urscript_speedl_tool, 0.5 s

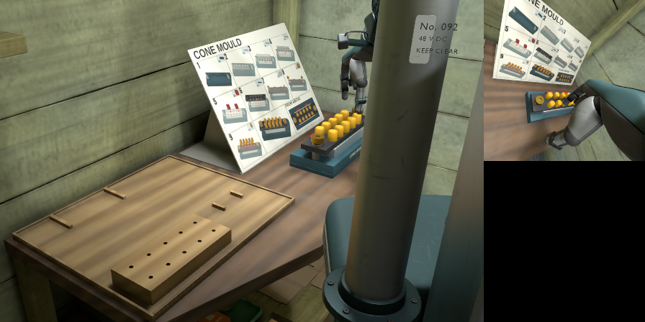R 227 322 942, 0 100 0, -14 0 99, 44, tips 15 6 124, 15 87 125, 6 43 74. Base. Camera 515, 0 44 90, 100 -1 0

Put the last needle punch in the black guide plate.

halt
